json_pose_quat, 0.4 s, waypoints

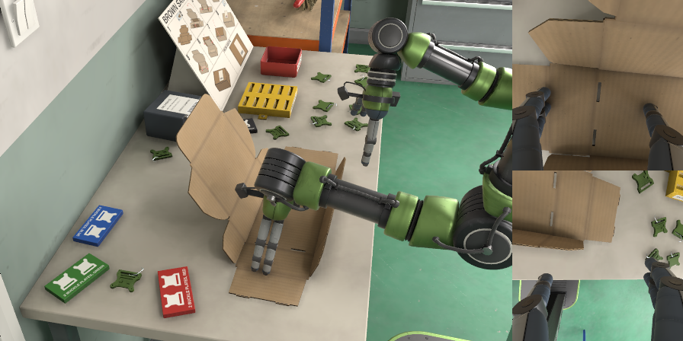R 355 -198 102, 20 -20 -96, 24 -94 25, 126, tips 0 -75 146, 12 74 146, -12 74 147. L 495 106 17, 15 2 -99, 1 -100 -1, 126, tips 0 76 145, 12 -74 147, -12 -75 146. Base. Camera 278 985 868, 21 -77 -60, -97 -26 -1
{"right": {"position": [0.355, -0.198, 0.102], "rotation": [0.115, 0.981, 0.134, 0.085], "gripper": 0.126, "thumb": [0.000, -0.075, 0.146], "index": [0.012, 0.074, 0.146], "middle": [-0.012, 0.074, 0.147]}, "left": {"position": [0.495, 0.106, 0.017], "rotation": [0.008, -0.997, -0.005, -0.075], "gripper": 0.126, "thumb": [0.000, 0.076, 0.145], "index": [0.012, -0.074, 0.147], "middle": [-0.012, -0.075, 0.146]}, "base": [0.000, 0.000, 0.000]}

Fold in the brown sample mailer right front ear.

{"right": {"position": [0.353, -0.234, 0.097], "rotation": [0.090, 0.995, -0.001, 0.033], "thumb": [0.000, -0.076, 0.146], "index": [0.012, 0.074, 0.147]}, "left": {"position": [0.492, 0.107, 0.001], "rotation": [0.009, -0.997, -0.004, -0.072], "gripper": 0.118, "thumb": [0.000, 0.071, 0.147], "middle": [-0.012, -0.064, 0.150]}}
